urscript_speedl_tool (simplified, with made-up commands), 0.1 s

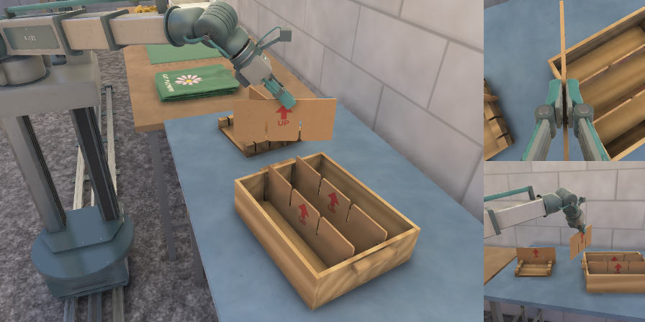R 103 373 772, 68 73 -1, -2 0 -100, 3. Camera 1484, 0 57 82, 100 0 0

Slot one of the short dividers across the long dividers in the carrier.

speedl(in_tool([0.034, 0.159, 0.034, 0.47, 0.00, -0.48]), a=5)
rq_move(255)
